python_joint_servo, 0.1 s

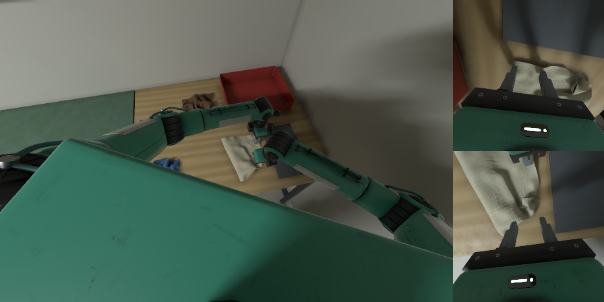R joints 42 25 -77 107 37 -85 46, 467 -29 92, 18 10 -98, 49 -87 0, 46. L joints 48 11 -71 65 49 -81 -9, 611 33 24, -1 0 -100, -86 -50 1, 46. Torso joints 787. Base. Head 18 62. Camera 117 19 779, 44 15 -88, 31 -95 0
right.servo_j([0.725, 0.443, -1.341, 1.875, 0.645, -1.476, 0.807])
right.gripper.move(0.046)
left.servo_j([0.839, 0.187, -1.240, 1.142, 0.857, -1.414, -0.154])
left.gripper.move(0.046)
torso.move(0.787)
base.move(0.000, 0.000, 0.000)
head.move(0.315, 1.082)

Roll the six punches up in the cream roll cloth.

left.servo_j([0.837, 0.168, -1.243, 1.109, 0.851, -1.397, -0.161])
head.move(0.313, 1.083)
